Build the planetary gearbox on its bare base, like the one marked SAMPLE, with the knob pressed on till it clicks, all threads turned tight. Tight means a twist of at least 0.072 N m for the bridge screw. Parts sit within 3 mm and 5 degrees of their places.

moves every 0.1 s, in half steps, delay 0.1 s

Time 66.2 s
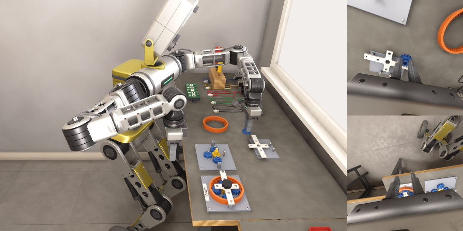C531 R504660445500600500489500599030e439622420 L585680518500600500487500599017e582617590

L429496427
L429498427500498500500
L430502429499496502500
L435506433
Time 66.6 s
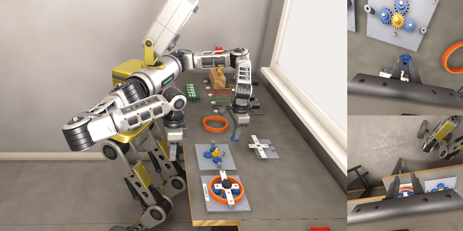C531 R504660445500600500489500599030e439622420 L569680502500600500484500599017e580616572

L444510441500498500500
L462516461
L480520481
L494514493498500501500
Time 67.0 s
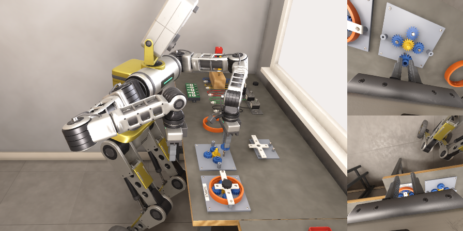C531 R504660445500600500489500599030e439622420 L560683493500600501483499599017e576618562

hold
hold
hold
L502502501
L505504503500498500500
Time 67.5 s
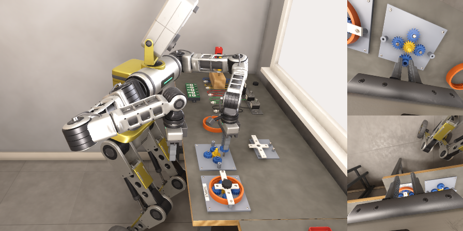C531 R504660445500600500489500599030e439622420 L560684493500600500483500599017e576618562

L505508503
L502510501
L500510500
L500512500
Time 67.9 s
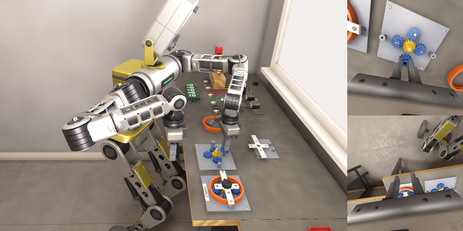C531 R504660445500600500489500599030e439622420 L561685493500600500482500598017e577619562

L502514499
L502512499
L502510501
L502508501
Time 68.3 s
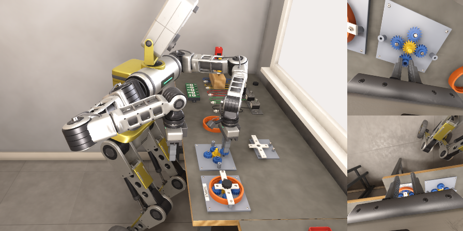C531 R504660445500600500489500599030e439622420 L561688493500600500482500598017e577621562

L502506499499498498500
L502504499499494498500
L502504501500498500500
L502502501500508500500
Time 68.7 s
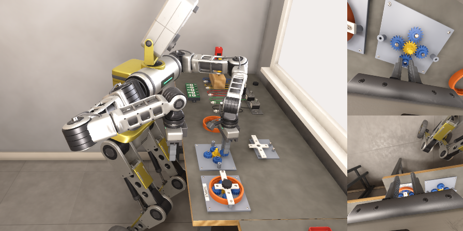C531 R504660445500600500489500599030e439622420 L561689493500600500481500598017e577621562

L502504499
L502508499502500499500
L500512500500496500500
L501512502
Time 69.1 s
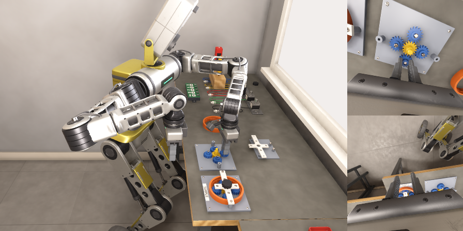C531 R504660445500600500489500599030e439622420 L561691493500600500482500598017e577622562

L501510502
hold
hold
L500500500502500499514
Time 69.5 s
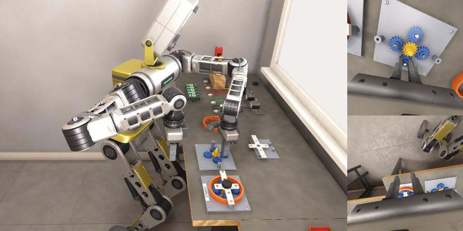C531 R504660445500600500489500599030e439622420 L561692493500600499482501598017e577623562

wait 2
L500500500
L500498500
L500480500
L500460500e499474504
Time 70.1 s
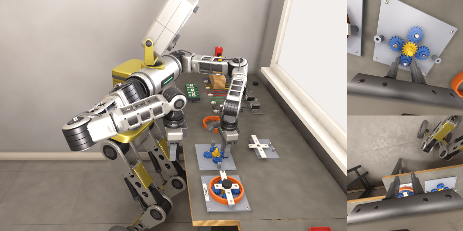C531 R504660445500600500489500599030e439622420 L561691493500600500482500598031e577622562

L498450509500498500500e501468512
L498448523500494500500e505468526
R500500500 L498456552500486500500e512470551
L498466582500478500540e518472578
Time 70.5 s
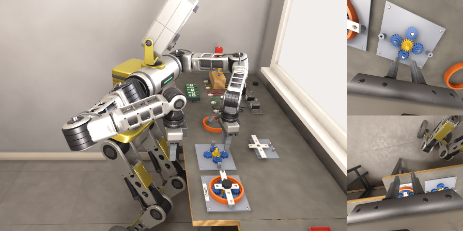C531 R504660445500600500489500599030e439622420 L560681497500600500479500598031e578615568

L499476598500474500540
L499482604500472500540
L497488607501470502511
L497492607501470502500
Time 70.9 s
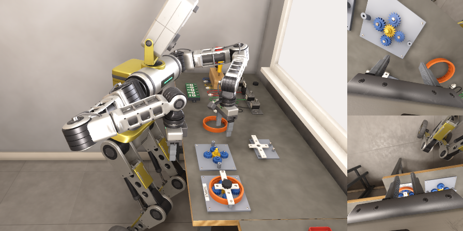C531 R504660445500600500489500599030e439622420 L560675519501600499459501591080e581611590

L497494607502470499500
L497496607502472499500e481498607
L496502603501472502500e472506606
L496506597501474502500e467516601
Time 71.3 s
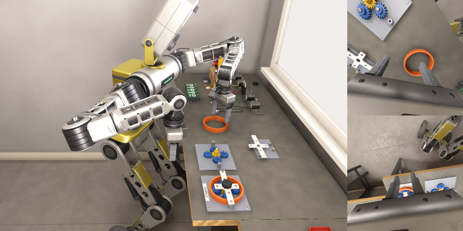C531 R504660445500600500489500599030e439622420 L559674542501600499440501580080e577611615

L499514571502480499500e473516574
L499520542502488499500
L499514519
hold
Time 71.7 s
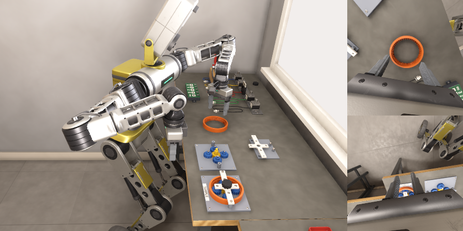C531 R504660445500600500489500599030e439622420 L559677555500600500430501572080e573615626

hold
hold
L499518498
L499536498
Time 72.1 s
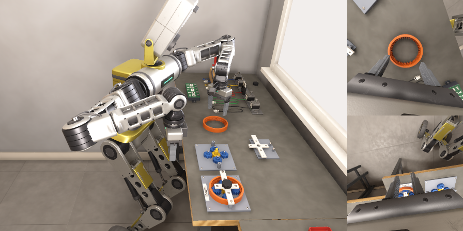C531 R504660445500600500489500599030e439622420 L559677556501600500430500572080e573615626

L499546498
L499550498
L498548501
L500540500
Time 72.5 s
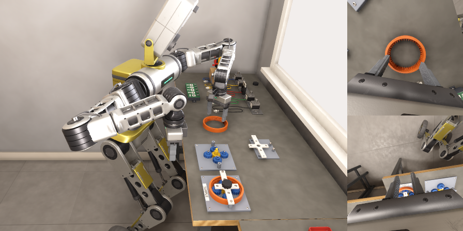C531 R504660445500600500489500599030e439622420 L559688555500600500430500572080e575620624

L500528500
L499518498
L500510500
L500504500500500500513
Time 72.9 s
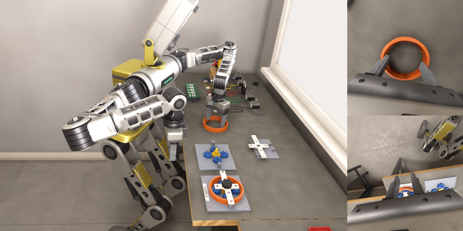C531 R504660445500600500489500599030e439622420 L559694555501600500430500572080e575623623

L500500500
hold
hold
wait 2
L499480498
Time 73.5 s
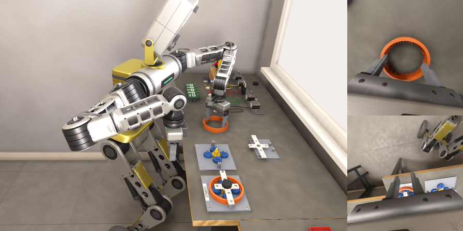C531 R504660445500600500489500599030e439622420 L559694555500600500430500572090e575623623

L500460492e499474498
L498452470500498500500
L494452441
L491460419500498500500
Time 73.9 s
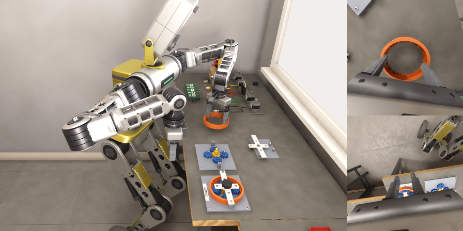C531 R504660445500600500489500599030e439622420 L558684548500600500430500571090e578617616

L488470408
L489478403e516478396
L488484401e508482396
L488488399498498501500e500490398
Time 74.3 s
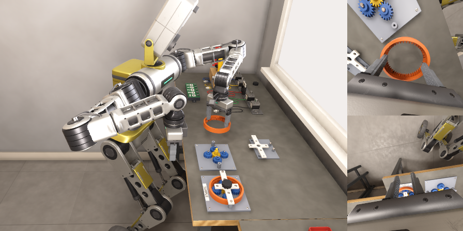C531 R504660445500600500489500599030e439622420 L556679527500600500429500571090e581612593

L490492399e492496400
L490498399
L490504401500502500500
L491514409
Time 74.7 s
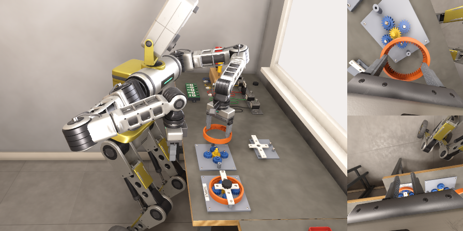C531 R504660445500600500489500599030e439622420 L553678504500600501429500570090e578612571

L492522421
L496528449
L499530475
L500520494
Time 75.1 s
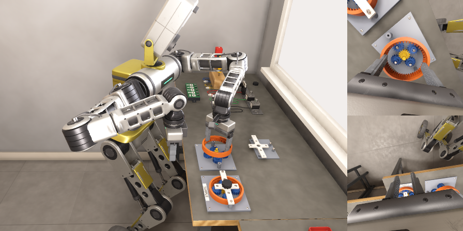C531 R504660445500600500489500599030e439622420 L552684492500600501429500571090e575617559

hold
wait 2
L502500499
L500502500
L500506500
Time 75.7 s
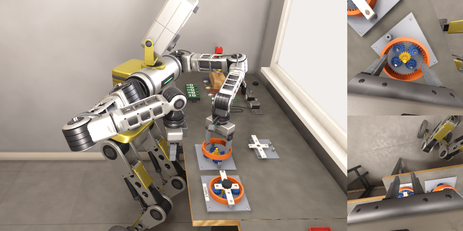C531 R504660445500600500489500599030e439622420 L552685492500600500429500571090e575617559

L500510500
L500512500
L500512500
L500510500
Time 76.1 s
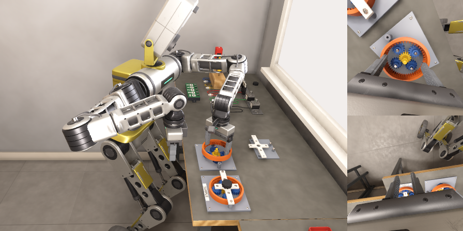C531 R504660445500600500489500599030e439622420 L552687492500600500429500571090e575618559

L499508498
L499506498
L500504500
L502502501
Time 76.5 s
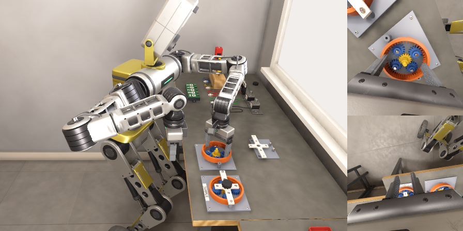C531 R504660445500600500489500599030e439622420 L552689492500600500429500571090e575619559

L501502502
L499502502500498500500
L498502501500500500500
L499502498
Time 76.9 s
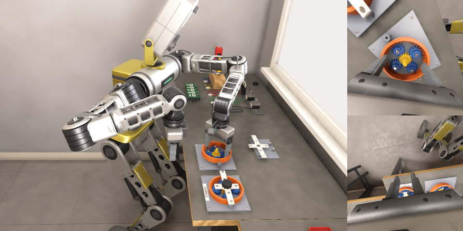C531 R504660445500600500489500599030e439622420 L552689492501600500429500570090e575619559

L500502500501504502500
L501502502
L500500500500498500500
L498498499500496500500
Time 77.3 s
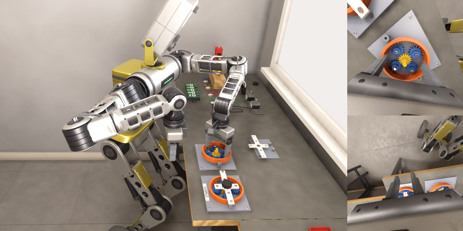C531 R504660445500600500489500599030e439622420 L552690492500600500430500571090e575620559

L499498498
L504498499
L502500499
L498504501
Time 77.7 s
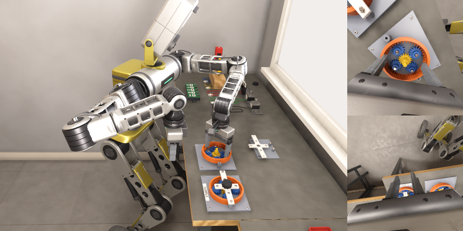C531 R504660445500600500489500599030e439622420 L552689492500600500429500570090e575620559

L498508501
L500508500
L500510500
L500510500
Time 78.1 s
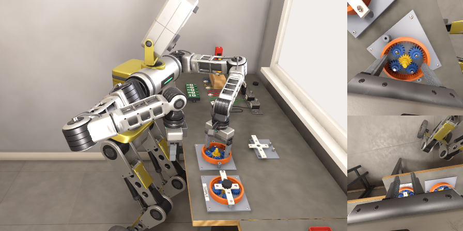C531 R504660445500600500489500599030e439622420 L552691492500600500429500570090e575621559

L500506500
hold
hold
L500500500500502500490
L500500500500502500490
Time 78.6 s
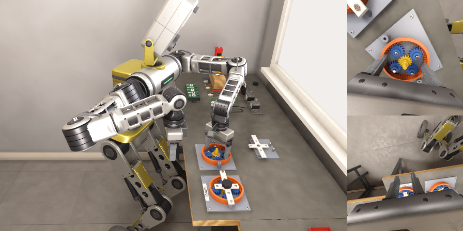C531 R504660445500600500489500599030e439622420 L552692492500600500429500570090e575621558

hold
hold
L500488500
L500468500
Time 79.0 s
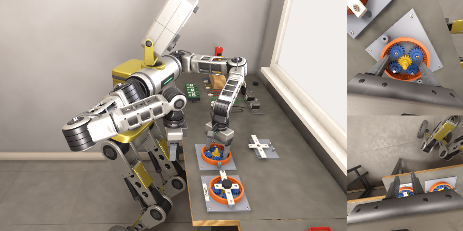C531 R504660445500600500489500599030e439622420 L552692492500600500430500571080e575620559

L507452504500496500500
L519446507500490500500
L542448515500480500500
L570458526500466500500
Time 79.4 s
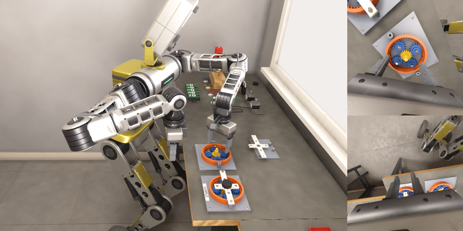C531 R504660445500600500489500599030e439622420 L555681493500600500426500567080e576615563

L591470534500454500516
L600478536500452500500e514488548
L602484535500452500500e510488543
L600488536500450500500
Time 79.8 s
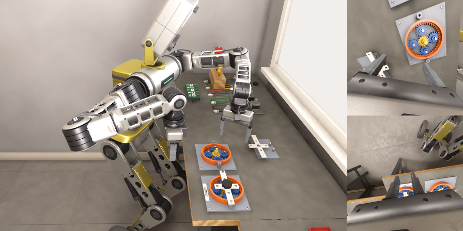C531 R504660445500600500489500599030e439622420 L575675501500600500408500538096e579612574

L597492535500452500500
L595496533500454500500
L577506528500462500500
L551516519502476499500
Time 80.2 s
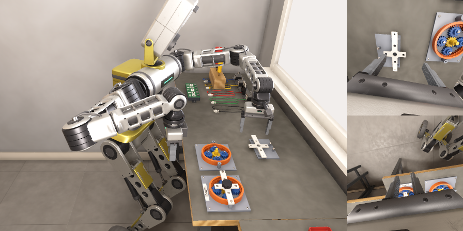C531 R504660445500600500489500599030e439622420 L596673508499600500400499503096e581613579

L526518509501488498500
hold
L502500499
L500498500500500500500
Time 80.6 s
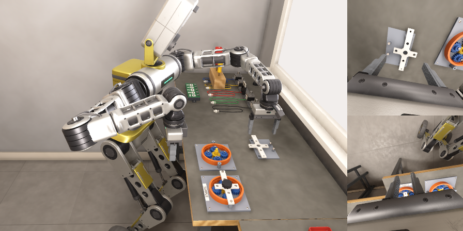C531 R504660445500600500489500599030e439622420 L601676510500600500400500494096e581614579

hold
L499510498
L499526498
L499542498
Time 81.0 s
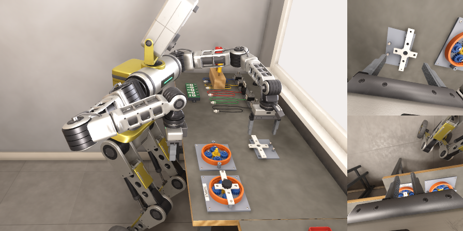C531 R504660445500600500489500599030e439622420 L601679510500600500400500494096e581616579

L500554500
L500556500
L500548500
L499536498
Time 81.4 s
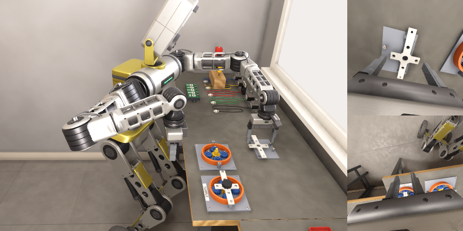C531 R504660445500600500489500599030e439622420 L601690510500600500400500494096e582621578

L500526500
L500516500
hold
hold
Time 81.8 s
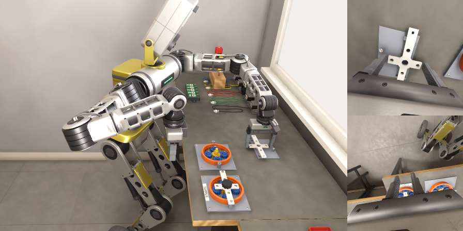C531 R504660445500600500489500599030e439622420 L601694510500600500400500494096e582623577

L500500500500500500460
L500500500500500500460
L500500500500500500460
L500500500500500500490
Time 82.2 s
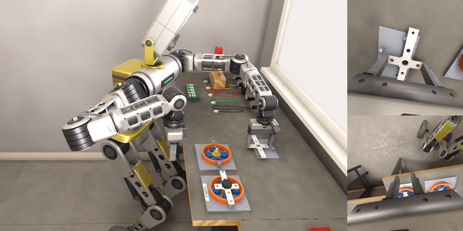C531 R504660445500600500489500599030e439622420 L601694510500600500400500494085e582623577

L501500502500500500490
L501500502500500500490
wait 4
L499482498
L493462496
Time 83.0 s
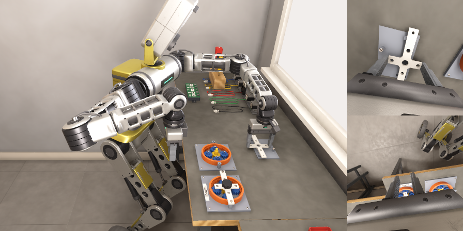C531 R504660445500600500489500599030e439622420 L601694510500600500400500494085e582623578

L468456488
L443458481
L423466472
L412474467
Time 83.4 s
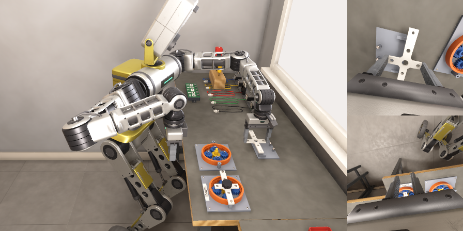C531 R504660445500600500489500599030e439622420 L592684507500600500400500494085e581617576

L405482467e489478468
L405486467e486476466
L405490465
L407494464
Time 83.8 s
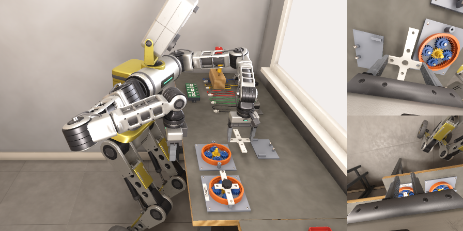C531 R504660445500600500489500599030e439622420 L572680499501600500400501494085e578613568

L412502469
L424510474
L451518483
L477524492
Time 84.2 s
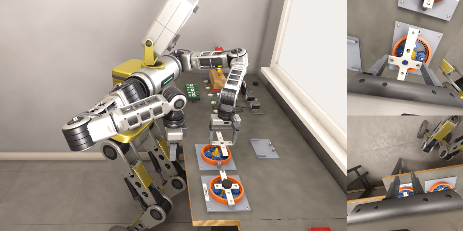C531 R504660445500600500489500599030e439622420 L553681493500600501400500494085e574613559

L493516498
L499504498498500501500
hold
hold
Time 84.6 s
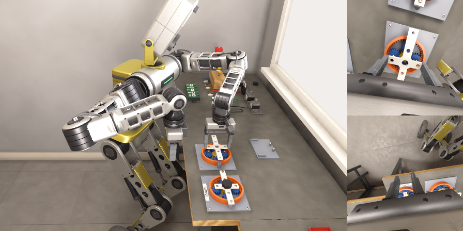C531 R504660445500600500489500599030e439622420 L552684492500600500400500494085e574614559

L500502500
L501504502
L501508502
L500510500
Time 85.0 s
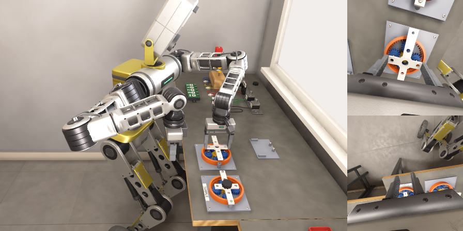C531 R504660445500600500489500599030e439622420 L552685492500600500400500494085e574614559

L499510498
L500510500
L500510500
L500510500
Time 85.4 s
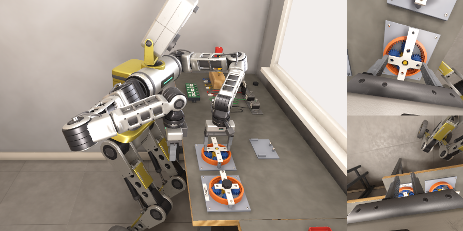C531 R504660445500600500489500599030e439622420 L552687492500600500400500494085e574615559

L500510500
L500510500
L500510500
hold
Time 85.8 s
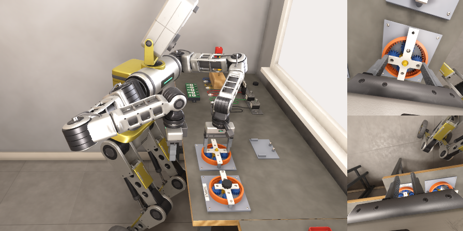C531 R504660445500600500489500599030e439622420 L552689492500600500400500494085e575617558

hold
hold
L500502500500500500511
hold
hold
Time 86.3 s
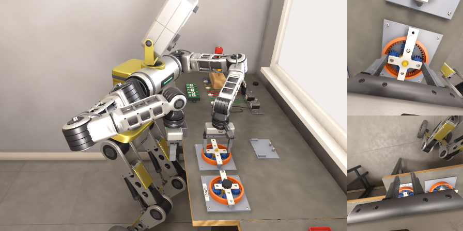C531 R504660445500600500489500599030e439622420 L552690492500600500400500494096e574617558

hold
L500488500
L500468500
L512456505
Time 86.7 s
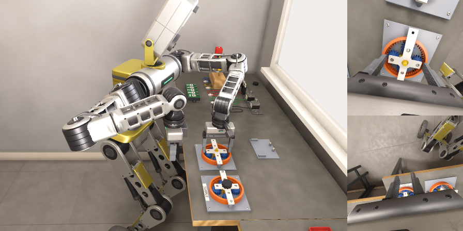C531 R504660445500600500489500599030e439622420 L552687492500600500400500494096e574615559

L531458512
L558468521
L584478530
L598486536500500500460
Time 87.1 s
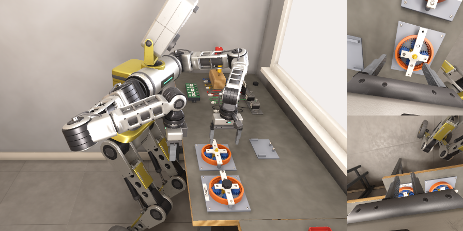C531 R504660445500600500489500599030e439622420 L564679497500600500400500494096e577612567

L602490537500498500460
L602494537500498500460
L602498537502500499464
L602502537
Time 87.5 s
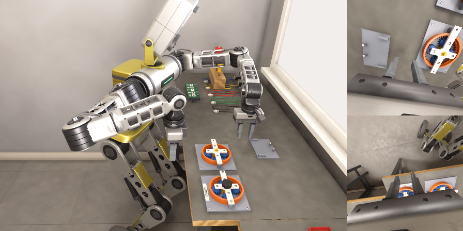C531 R504660445500600500489500599030e439622420 L587678505500600500400500493020e580614576

L602502537
L602506535499498498500
L597512535
L579518529
